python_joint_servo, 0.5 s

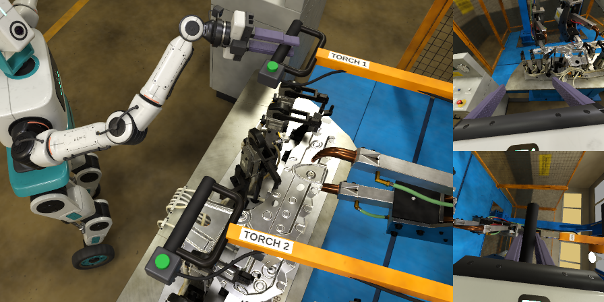R joints 115 21 -70 50 -147 68 -42, 767 -311 1470, 92 -34 -18, 14 -13 98, 29. L joints 115 66 -43 108 -70 99 19, 389 254 1377, 66 -45 -60, -60 -80 -5, 128. Torso joints 382. Camera 325 -969 2230, 21 47 -86, 94 -33 5
right.servo_j([2.008, 0.372, -1.226, 0.870, -2.569, 1.193, -0.734])
right.gripper.move(0.029)
left.servo_j([2.002, 1.159, -0.752, 1.890, -1.216, 1.729, 0.324])
left.gripper.move(0.128)
torso.move(0.382)

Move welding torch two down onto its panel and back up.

right.servo_j([2.009, 0.375, -1.223, 0.876, -2.568, 1.197, -0.731])
right.gripper.move(0.080)
left.servo_j([2.002, 1.161, -0.751, 1.891, -1.215, 1.729, 0.324])
